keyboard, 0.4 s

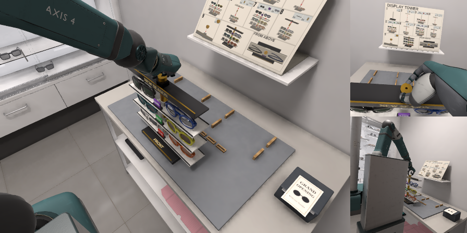R -54 370 547, -24 84 49, 93 6 36, 13, tips 14 26 124, 15 66 125, 7 44 64. Base. Camera 712, -2 71 70, 100 3 0

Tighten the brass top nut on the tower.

> d1 f1 s2 i11 e10 j7 z6 thumb -3 -16 2 index -1 14 3 middle 0 0 1
